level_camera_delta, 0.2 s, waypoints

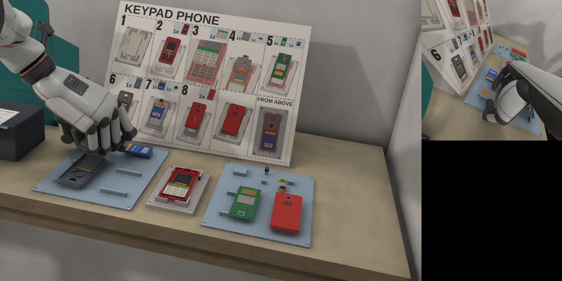R -179 475 927, 7 96 26, 98 -2 -21, 21, tips 24 37 155, 24 97 157, 9 62 105, -14 57 94, -31 55 84. Base. Camera 486, 4 42 91, 100 -10 0

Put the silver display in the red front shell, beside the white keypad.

R500502500500500500495t501506500i501495500m500500500r500500500l501500499 B500500500
